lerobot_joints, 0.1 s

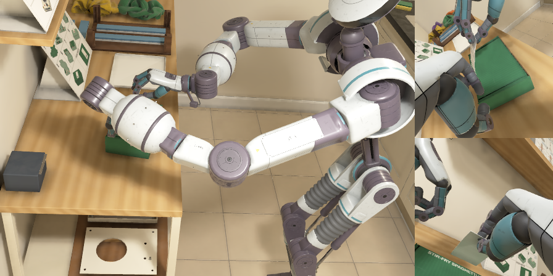R joints 80 46 -78 122 -15 -84 87, 762 -144 193, 69 -13 -71, 70 -13 71, 0, tips 22 49 152, 29 65 153, 6 67 153. L joints 89 18 -55 61 92 -86 -63, 833 12 147, -1 -2 -100, 15 99 -2, 8, tips 24 -38 134, 26 -78 135, 8 -54 93. Torso joints 497. Base. Camera 729 1442 1246, -12 -78 -61, -99 6 11
{"right_j1.pos": 80.0, "right_j2.pos": 46.4, "right_j3.pos": -78.1, "right_j4.pos": 121.9, "right_j5.pos": -15.1, "right_j6.pos": -83.8, "right_j7.pos": 87.3, "right_grip.pos": 0, "right_thumb_x.pos": 21.5, "right_thumb_y.pos": 49.1, "right_thumb_z.pos": 151.6, "right_index_x.pos": 29.3, "right_index_y.pos": 65.1, "right_index_z.pos": 153.4, "right_middle_x.pos": 6.2, "right_middle_y.pos": 66.5, "right_middle_z.pos": 153.1, "left_j1.pos": 88.8, "left_j2.pos": 18.4, "left_j3.pos": -54.6, "left_j4.pos": 61.2, "left_j5.pos": 92.0, "left_j6.pos": -86.0, "left_j7.pos": -63.3, "left_grip.pos": 7, "left_thumb_x.pos": 24.4, "left_thumb_y.pos": -37.6, "left_thumb_z.pos": 133.7, "left_index_x.pos": 26.4, "left_index_y.pos": -78.5, "left_index_z.pos": 135.0, "left_middle_x.pos": 8.2, "left_middle_y.pos": -54.3, "left_middle_z.pos": 93.2, "t1.pos": 496.9, "forward.pos": 0.0, "left.pos": 0.0, "turn_left.pos": 0.0}

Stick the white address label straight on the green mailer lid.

{"right_j1.pos": 78.4, "right_j2.pos": 46.2, "right_j3.pos": -78.7, "right_j4.pos": 120.5, "right_j5.pos": -17.2, "right_j6.pos": -82.9, "right_j7.pos": 88.6, "right_grip.pos": 0, "right_thumb_x.pos": 22.5, "right_thumb_y.pos": 56.7, "right_thumb_z.pos": 148.9, "right_index_x.pos": 29.0, "right_index_y.pos": 58.5, "right_index_z.pos": 151.0, "right_middle_x.pos": 6.6, "right_middle_y.pos": 63.3, "right_middle_z.pos": 151.4, "left_j1.pos": 88.6, "left_j2.pos": 17.7, "left_j3.pos": -54.8, "left_j4.pos": 60.8, "left_j5.pos": 91.6, "left_j6.pos": -85.6, "left_j7.pos": -63.3, "left_grip.pos": 7, "left_thumb_x.pos": 24.3, "left_thumb_y.pos": -37.7, "left_thumb_z.pos": 133.8, "left_index_x.pos": 26.1, "left_index_y.pos": -77.9, "left_index_z.pos": 135.1, "left_middle_x.pos": 7.9, "left_middle_y.pos": -54.4, "left_middle_z.pos": 92.7, "t1.pos": 496.8, "forward.pos": 0.0, "left.pos": -0.1, "turn_left.pos": 0.0}
